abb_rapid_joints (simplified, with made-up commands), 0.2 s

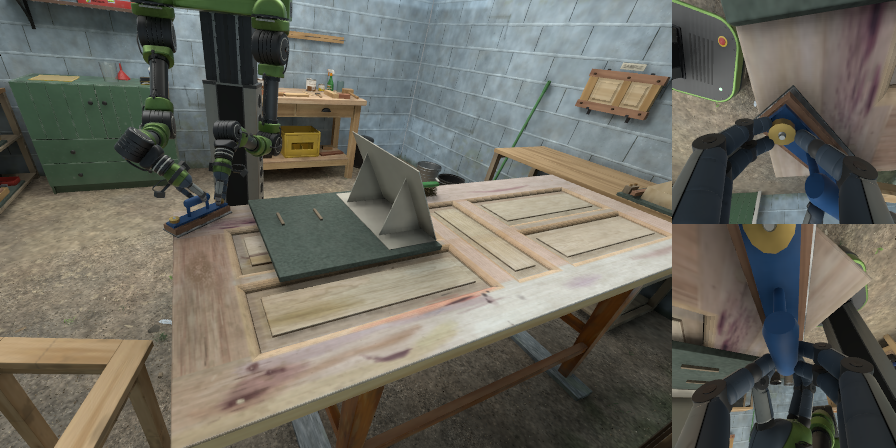R joints -17 35 66 50 -87 155, 567 79 888, -50 29 -82, -51 -86 0, 19, tips 0 -17 143, 12 20 146, -12 17 144. L joints -13 -1 118 -9 -77 -152, 500 117 852, 4 -17 -98, 98 21 0, 22, tips 0 20 144, 12 -21 146, -12 -17 146. Torso joints 584. Base. Camera 1484 500 1373, -86 4 -51, -2 99 10
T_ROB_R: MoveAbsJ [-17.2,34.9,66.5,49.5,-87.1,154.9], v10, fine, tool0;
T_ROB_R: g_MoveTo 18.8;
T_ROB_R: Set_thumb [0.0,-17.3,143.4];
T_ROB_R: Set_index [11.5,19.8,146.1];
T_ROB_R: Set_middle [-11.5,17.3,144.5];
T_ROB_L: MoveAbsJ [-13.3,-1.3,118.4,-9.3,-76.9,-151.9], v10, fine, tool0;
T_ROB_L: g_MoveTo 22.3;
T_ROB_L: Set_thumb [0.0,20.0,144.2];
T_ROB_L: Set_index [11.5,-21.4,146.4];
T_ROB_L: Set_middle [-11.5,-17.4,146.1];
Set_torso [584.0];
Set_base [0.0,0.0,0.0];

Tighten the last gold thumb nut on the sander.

T_ROB_R: MoveAbsJ [-17.2,34.3,65.7,49.3,-86.3,153.9], v40, fine, tool0;
T_ROB_R: g_MoveTo 4.3;
T_ROB_R: Set_thumb [0.0,9.1,130.0];
T_ROB_R: Set_index [11.5,-4.3,136.3];
T_ROB_R: Set_middle [-11.5,-1.7,137.2];
T_ROB_L: MoveAbsJ [-13.5,-1.3,118.3,-10.7,-77.3,-150.0], v30, fine, tool0;
T_ROB_L: g_MoveTo 27.3;
T_ROB_L: Set_thumb [0.0,23.0,144.2];
T_ROB_L: Set_index [11.5,-23.7,146.4];
T_ROB_L: Set_middle [-11.5,-20.4,146.1];
Set_base [0.1,0.1,0.0];
